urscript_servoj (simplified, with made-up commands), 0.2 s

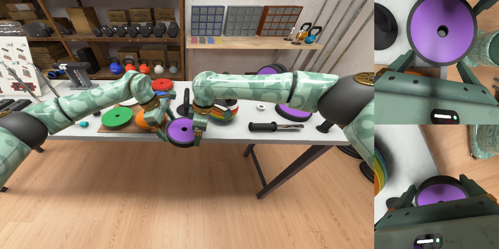R joints 107 12 -103 82 122 -92 15, 545 -18 26, 5 3 -100, -99 14 -5, 108. L joints 88 35 -77 89 -115 90 -73, 560 107 25, 1 -39 -92, -99 11 -6, 108. Torso joints 243. Base. Head 4 45. Camera 189 6 420, 71 5 -71, 7 -100 0
right: servoj([1.8748, 0.2099, -1.7933, 1.4360, 2.1271, -1.5981, 0.2543])
right: rq_move(5)
left: servoj([1.5303, 0.6151, -1.3430, 1.5592, -1.9984, 1.5776, -1.2674])
left: rq_move(5)
set_torso([0.243])
set_base([0.000, 0.000, 0.0000])
set_head([0.0682, 0.7835])

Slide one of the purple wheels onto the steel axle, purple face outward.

right: servoj([1.8700, 0.2297, -1.7846, 1.4555, 2.1086, -1.5766, 0.2470])
right: rq_move(7)
left: servoj([1.5240, 0.6152, -1.3393, 1.5519, -1.9717, 1.5761, -1.3107])
left: rq_move(7)
set_base([0.000, 0.000, -0.0001])
